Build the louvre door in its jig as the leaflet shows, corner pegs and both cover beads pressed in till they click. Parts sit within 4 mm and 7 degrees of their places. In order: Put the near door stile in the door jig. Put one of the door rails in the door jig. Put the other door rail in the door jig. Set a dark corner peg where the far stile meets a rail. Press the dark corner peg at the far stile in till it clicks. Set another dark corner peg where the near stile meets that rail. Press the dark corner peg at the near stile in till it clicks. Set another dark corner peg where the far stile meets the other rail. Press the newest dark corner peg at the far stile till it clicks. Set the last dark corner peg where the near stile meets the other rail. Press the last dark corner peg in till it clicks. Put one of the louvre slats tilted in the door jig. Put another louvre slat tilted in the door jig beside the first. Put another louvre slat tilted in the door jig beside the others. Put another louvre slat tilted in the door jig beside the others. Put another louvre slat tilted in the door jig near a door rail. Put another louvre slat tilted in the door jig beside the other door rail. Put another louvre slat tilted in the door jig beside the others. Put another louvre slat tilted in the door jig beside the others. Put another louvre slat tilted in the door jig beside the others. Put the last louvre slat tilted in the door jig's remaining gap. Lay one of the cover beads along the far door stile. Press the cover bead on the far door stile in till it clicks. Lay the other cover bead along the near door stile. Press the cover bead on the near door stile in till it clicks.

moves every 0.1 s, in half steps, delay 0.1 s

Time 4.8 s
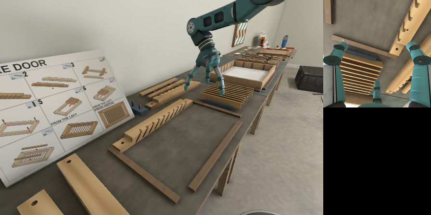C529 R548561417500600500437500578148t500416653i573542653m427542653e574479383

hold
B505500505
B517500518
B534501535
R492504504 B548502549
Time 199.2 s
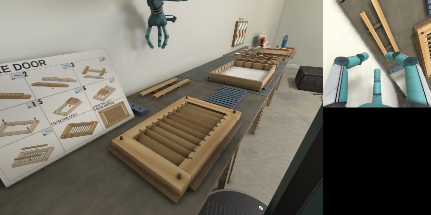C529 R496527478500600500482500402048t500467653i528516653m472516653e534470409

R498542499e500542500
R500552500e500546500
R500556500e500546500
R500552500e500544500
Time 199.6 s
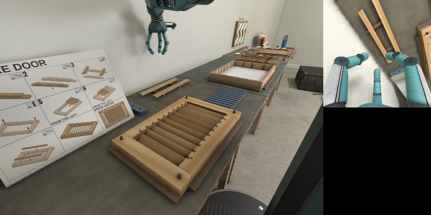C529 R496536478500600499482499402048t500467653i528516653m472516653e534479409

R500544500e500544500
R500542500e500544500
R500544500e500544500
R500546500e500544500
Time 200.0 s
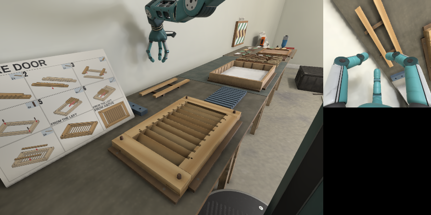C529 R496546478500600499482499402048t500467653i528516653m472516653e534488409

R500542500e500546500
R500546500e500546500
R500546500e500546500
R500546500e500546500
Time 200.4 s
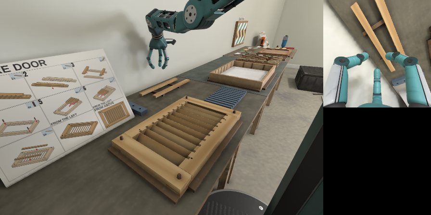C529 R496556478500600499482499402048t500467653i528516653m472516653e534497409

R500544500e500546500
R500544500e500546500
R500544500e500546500
R500544500e500546500
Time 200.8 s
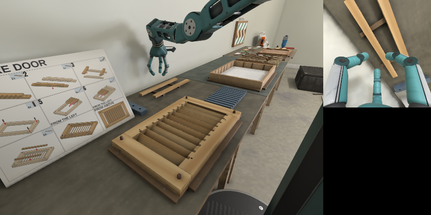C529 R496565478500600499482499402048t500467653i528516653m472516653e534506409

R500544500e500546500
R500540500e501546498
R500532500e500546500
R498522499e500532500
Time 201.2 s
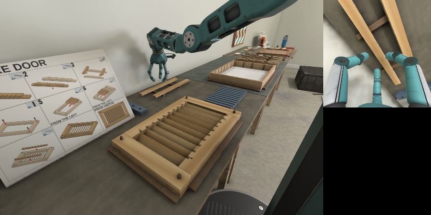C529 R496574478500600500482500402048t500467653i528516653m472516653e534516409

hold
hold
hold
hold
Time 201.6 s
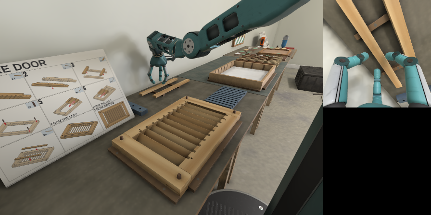C529 R496575478500600500482499402048t500467653i528516653m472516653e533518408

hold
R501514498
R501524498t500504500i497498500m503498500
R501532498t500509500i492496500m508496500
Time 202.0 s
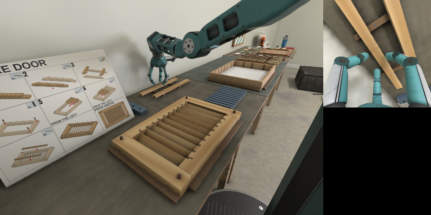C529 R496578477500600499482499402047t500468653i527516653m473516653e534518408

R500528500502498501500t500513500i489494500m511494500
R500518500t500509500i492495500m508496500
Rt500503498i495497498m504498498
Rt500503497i491495495m505497496
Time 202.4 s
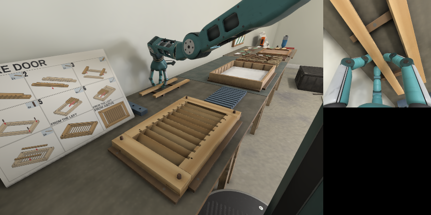C529 R496581478499600500483500401031t500478653i522513654m480511653e534518408

Ri490494494m506497496
Ri491495495
Ri492495496m505498498
Rm505498498
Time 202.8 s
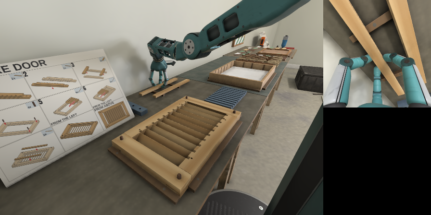C529 R496582477499600500483500401030t500478651i522513652m481511651e534518408

Rm505498498
Rm505498498
hold
Rm505499499
Rm505499498
Rm505499498
R500492500m505499498e498490499
R500480500m505499498e498478499
R500464500t500503499m505497498e498464499
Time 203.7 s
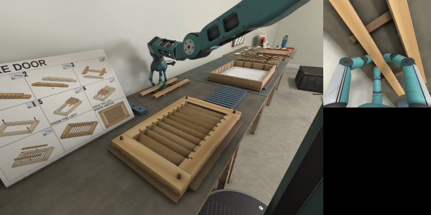C529 R496581478499600500483500401030t500478651i522513652m481511651e534516408

R501452498e498458499
R501442498e498454499
R500444497e498452499
R498448499e499452502
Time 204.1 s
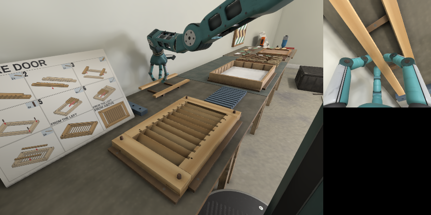C529 R496570477499600500483500401029t500478651i522513652m482511651e534507408

R500456500e499452502
R500454500e499452502
R500452500e500452500
R500452500e500454500
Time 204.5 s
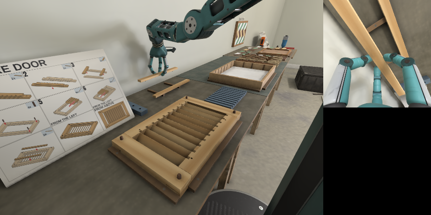C529 R496560477499600500483500401029t500478651i522513652m482511651e534498408

R501454498e500454500
R501458498e500454500
R500470500e499452502
R500484500
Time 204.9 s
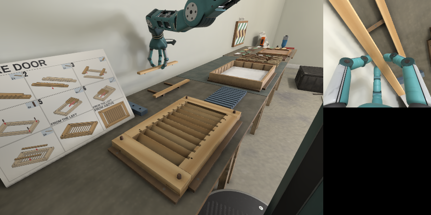C529 R496551477499600500483500401029t500478651i522513652m482511651e534488408

hold
hold
hold
hold
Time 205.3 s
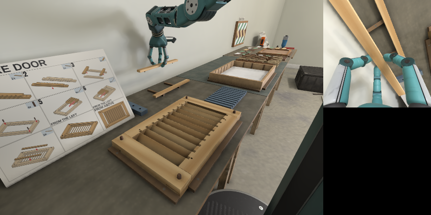C529 R496550477499600500483500401029t500478651i522513652m482511651e534487408

R499502489
R498506473
R498512448
R500516426
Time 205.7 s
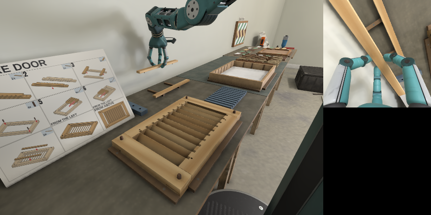C529 R496552472499600500483500401029t500478651i522513652m482511651e535494404

R499520405500500497500
R498522396
R498522393
R499524392
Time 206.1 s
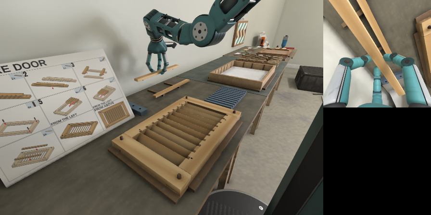C529 R495556452500600501483501401029t500478651i522513652m482511651e539509389

R499522392
R501522393
R501524393
R502524392
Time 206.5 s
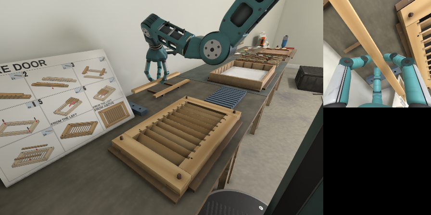C529 R495561430500600501483501402029t500478651i522513652m482511651e545518375

R501524393500500500500
R502526394
R502528394
R504530396
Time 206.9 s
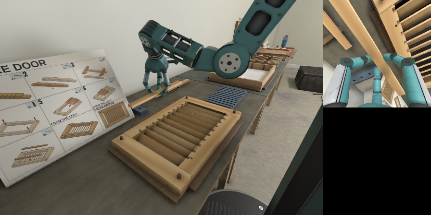C529 R496566408500600501483501402029t500478651i522513652m482511651e551523363

R505530404
R505530417497500500500
R505524440
R503516464
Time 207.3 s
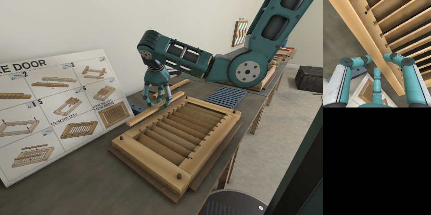C529 R496571392500600501483501402029t500478651i522513652m482511651e556526357

R502506484499500502500
R501502496
R500500500
hold
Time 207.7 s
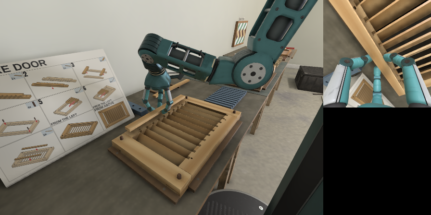C529 R497573388499600500483500402029t500478651i522513652m482511651e558526355

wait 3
R507502495498500496500
R510504490497500495500
R509504489497500495500
R505504494
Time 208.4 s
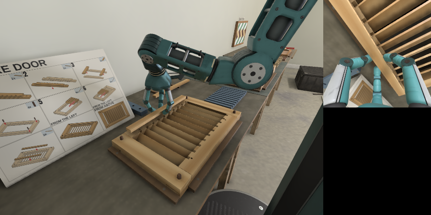C529 R498573387501600499483499402029t500478651i522513652m482511651e558526355

R502506497
R503508500
R502508501
R500506500
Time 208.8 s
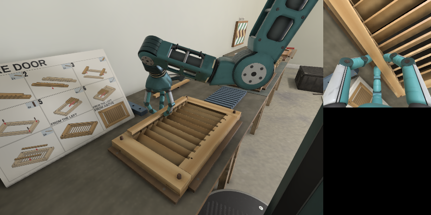C529 R499575387502600498483499402029t500478651i522513652m482511651e558526355

R500504500
hold
hold
R500500500
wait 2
Rt500501499i496498498m502499499
R500498500t500499500i499500500m501500500
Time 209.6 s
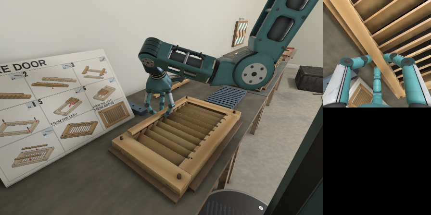C529 R499575387502600498483499402029t500478651i522513652m482511651e558526355

Ri501500500m499501500
R500496500t500498500i501501500m498501500
R500492500502502501500t500497500i501501500m498501500
R500486500t500497500i502501499m497502500
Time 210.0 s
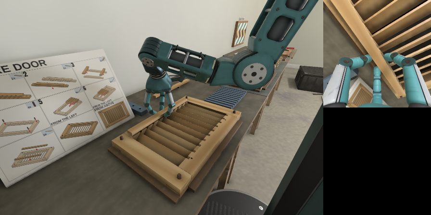C529 R499575387502600498482499402033t500477651i524514653m480511651e558526355

R500484500502500504500i502501500
R501486498t500500501i497498500m500500501
R507492495t500502501m502499501
R512494492t500503501
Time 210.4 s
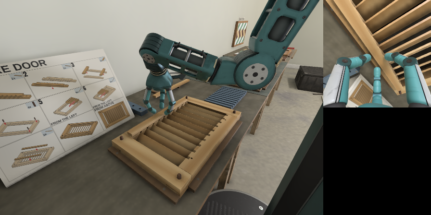C529 R499572386500600500482500402036t500475652i524514652m478512652e559527355

Rt500504500i496497500m503498500
Rt500505500i496498500m504498500
Rt500505500i496498500m504498500
Rt500504500i496497500m504498500
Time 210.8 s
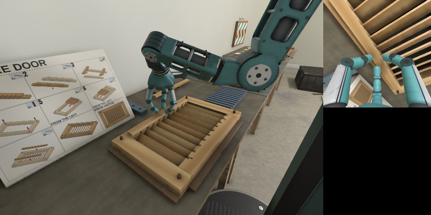C529 R500571385500600500482500402026t500480652i520511653m482510652e560527354

Rt500505500i496497500m504498500
Rt500505500i496497500m504498500
Rt500505500i495497500m504498500
Rt500505500i495497500m504498500
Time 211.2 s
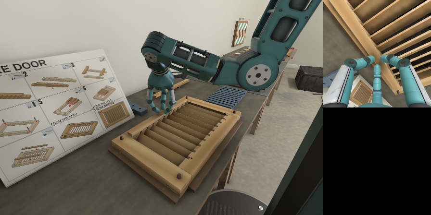C529 R500572386500600500482500402015t500486652i515509653m486508652e560527354

Rt500505500i495497500m504498500
Rt500505500i495497500m504498500
Rt500505500i495497500m504498500
Rt500505500i495497500m504498500
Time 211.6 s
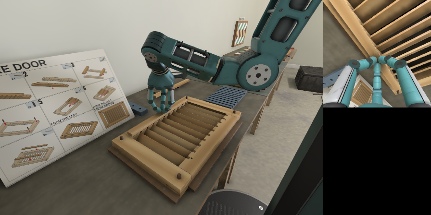C529 R500572386500600500482500402003t500492652i509505653m491505652e560527354

R501502498i495497500m505497500
R501506498t500502499i496498498m503498499
R500512500t500506497i493496496m506496497
R500518500i493496496
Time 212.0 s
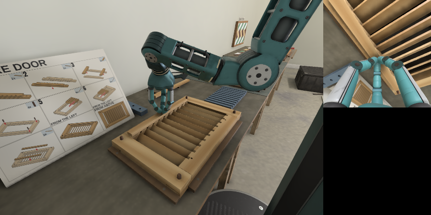C529 R500572385500600500482500402000t500493653i507504654m492504654e560527354

R500524500t500512494i486492492m513493492
R500530500500500500500t500523485i472484478m527484478
R499534502t500533475i461477461m538478462
Rt500534474i461477459m538478460
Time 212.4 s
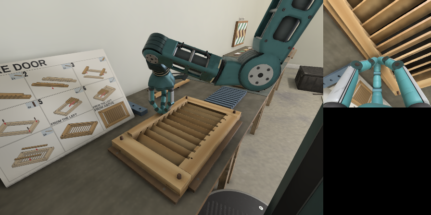C529 R500573386499600501482500402000t500495652i506503652m494503652e560527354

R498532499i461478460
Rt500533475
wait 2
R498520499
R499504502t500532475i462478461m537479462
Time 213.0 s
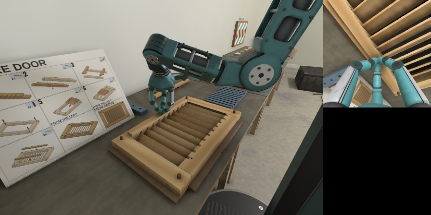C529 R500573386499600501482501402000t500495652i506503652m494503652e560527354

R500484513t500520485i473485476m526485476
R502464532t500494496i499500494m500500494
R509466566t500475500i520511500m480511500
R514484595i522513502m478513502
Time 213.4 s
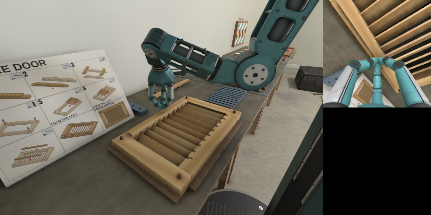C529 R501568392500600500482500402005t500488650i508505649m491505649e559527356

R516498612t500480503
R513500615i510506501
R513502615
R513502615
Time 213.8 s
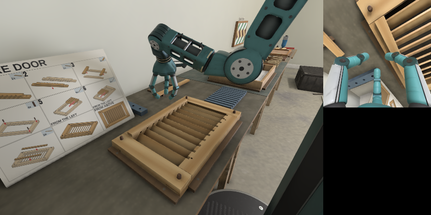C529 R504568415500600499482499402047t500468653i528516652m473516653e556525365

R516502615
R517502613
R517504613
R517506613
